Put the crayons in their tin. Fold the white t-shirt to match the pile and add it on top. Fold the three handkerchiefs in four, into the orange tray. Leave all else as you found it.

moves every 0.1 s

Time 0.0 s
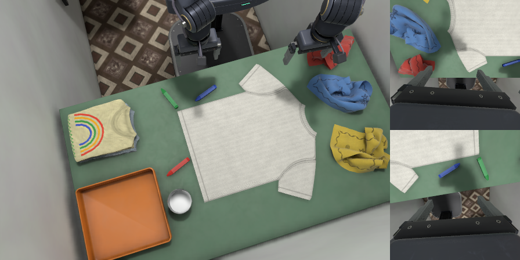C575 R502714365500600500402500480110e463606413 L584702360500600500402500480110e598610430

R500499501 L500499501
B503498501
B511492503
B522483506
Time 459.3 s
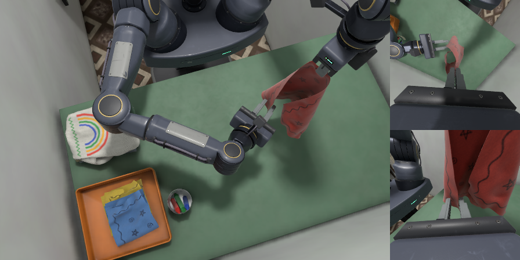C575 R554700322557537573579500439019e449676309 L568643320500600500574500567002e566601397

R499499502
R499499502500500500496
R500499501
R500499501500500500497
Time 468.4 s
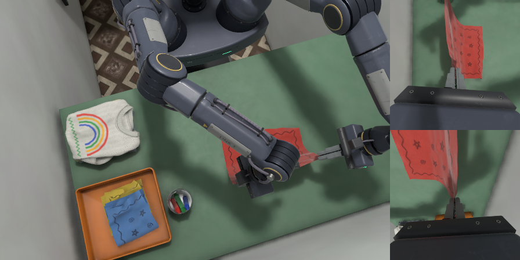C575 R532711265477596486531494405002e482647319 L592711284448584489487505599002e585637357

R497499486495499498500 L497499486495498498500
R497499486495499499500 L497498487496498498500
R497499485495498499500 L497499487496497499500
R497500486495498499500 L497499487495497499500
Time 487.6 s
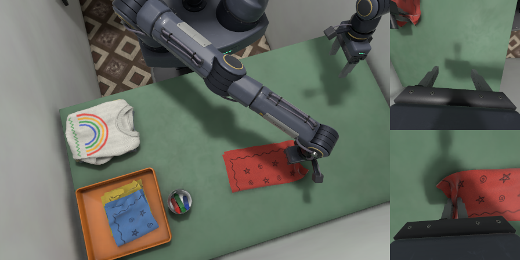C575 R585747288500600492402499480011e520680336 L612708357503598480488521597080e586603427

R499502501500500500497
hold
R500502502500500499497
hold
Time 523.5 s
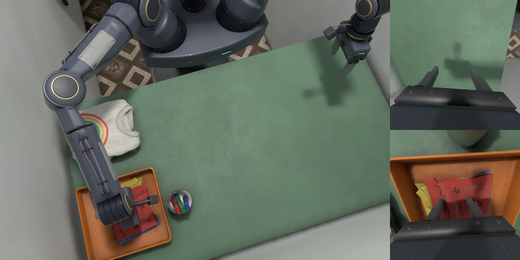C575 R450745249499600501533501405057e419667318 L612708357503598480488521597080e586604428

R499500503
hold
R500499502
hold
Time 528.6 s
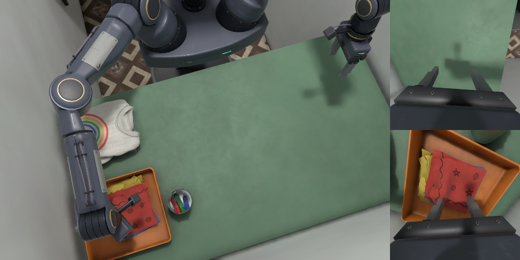C575 R444734241500600501570501429057e424668316 L612708357503598480488521597080e586603427

R499505498499493500500
R499506499499495500500
R500505500500496500500
R501503501
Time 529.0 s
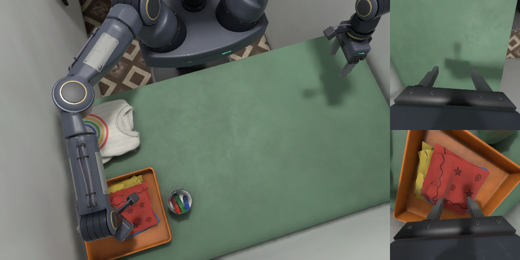C575 R444737240500600500576500435057e425670316 L611708357503598480488521597080e586603427

R500501501
hold
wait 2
R500500501
R500501501
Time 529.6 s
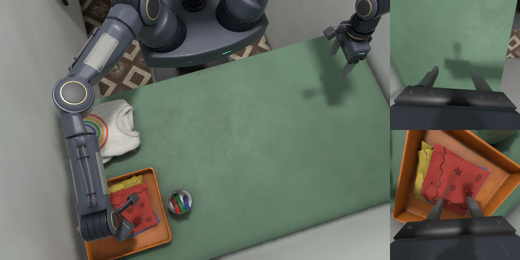C575 R444737240500600500575500434057e425670316 L612708357503598480488521597080e586603427

R500503501
R500505501
R500507501
R500507501
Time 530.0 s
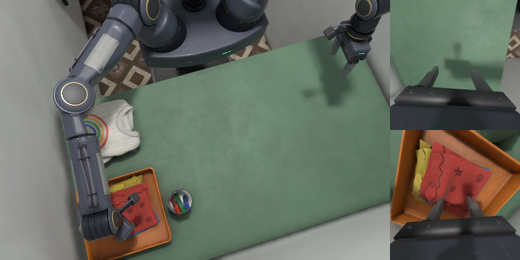C575 R444739240500600500575500434057e425671315 L612708357503598480488521597080e586603427

R500507501
R500507501
R500507501
R500506501
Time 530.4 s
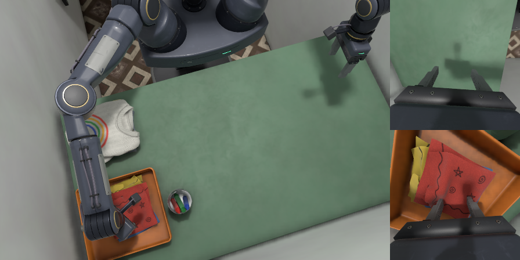C575 R444743240500600500575500434057e425673315 L612708357503598480488521597080e586603427

R500504501
R500502501
hold
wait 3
R500500501500500500490
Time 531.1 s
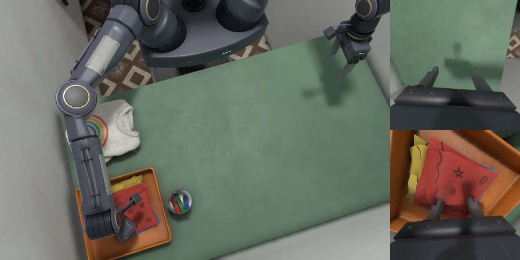C575 R444745240500600500575500434058e425674315 L612708357503598480488521597080e586603427

R501500500
hold
R502499499
hold
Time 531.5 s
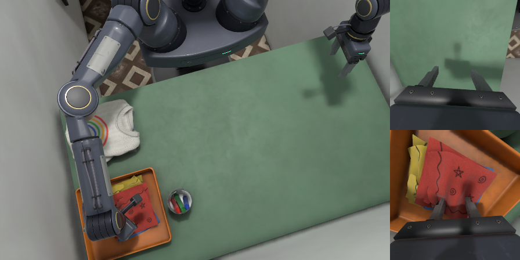C575 R444745239500600501575501434048e426674315 L612708357503598480488521597080e586603427

R502500500
hold
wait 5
R500499500499500500490
R501499500499500500490
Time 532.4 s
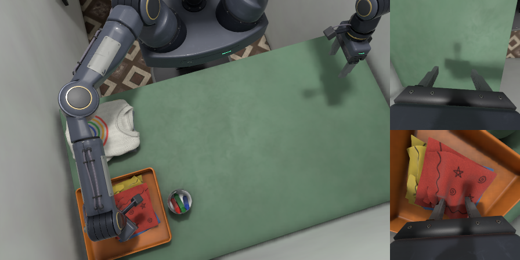C575 R445745239500600500575501434048e426674314 L612708357503598480488521597080e586603427

R501500500500500500490
R502500500
R502500500
hold
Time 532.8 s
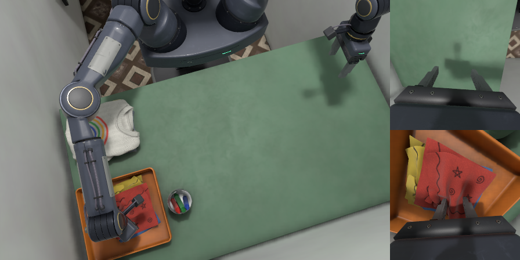C575 R445745239499600500575501434038e427674314 L612708357503598480488521597080e586603427

hold
R500499500
R500499500500500500503
hold
hold
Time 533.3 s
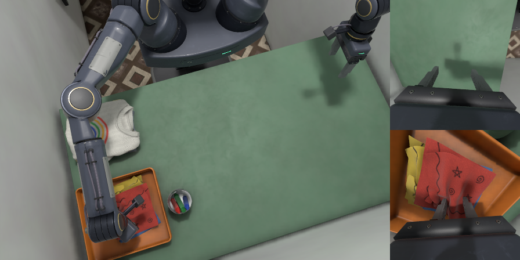C575 R445745239499600500575501434038e428674314 L612708357503598480488521597080e586603427

hold
R500500501500500499503
R500500501500500499497
R500500501499500500507
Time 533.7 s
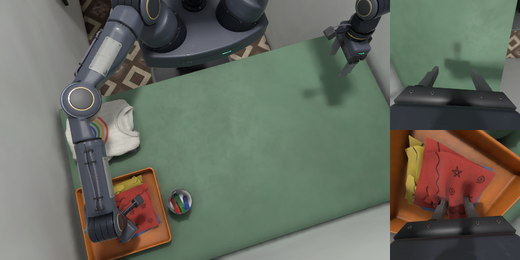C575 R445745239500600501575500434041e427674314 L612708357503598480488521597080e586603427

hold
R499499501500500500500
R499500502
R499500503
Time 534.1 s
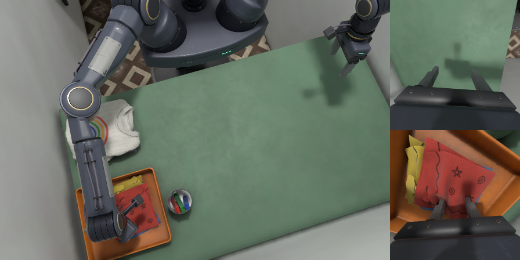C575 R445745239500600500575500434048e427674314 L612708357503598480488521597080e586603427

R498499502
R498500502
hold
hold
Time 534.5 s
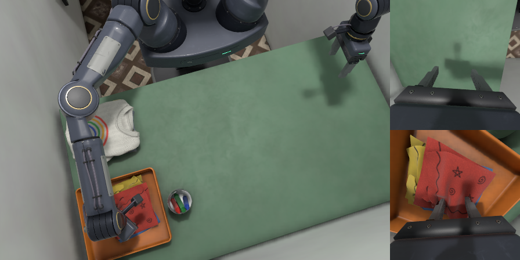C575 R445745239500600500575500434048e426674314 L612708357503598480488521597080e586603427

hold
R499499501500500500508
R499499502
R499500502
R499500502
R499500502
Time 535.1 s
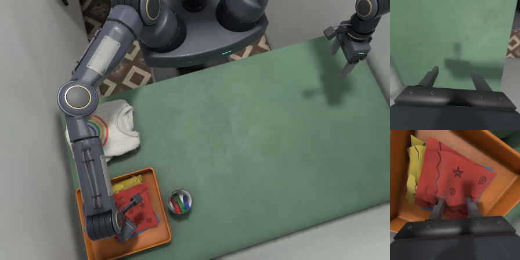C575 R444745240500600500575500434056e426674315 L612708357503598480488521597080e586603427

R499499502
R499499502
hold
hold
R500500501500500500507
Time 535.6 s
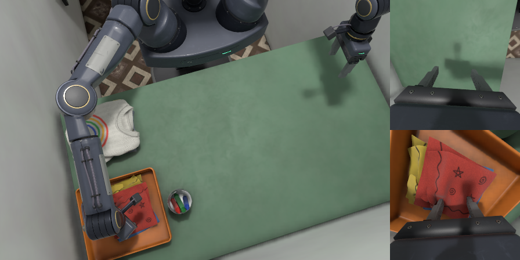C575 R444745240500600500575500434056e425673315 L612708357503598480488521597080e586603427

R499500501
R499499502
R498499502
hold
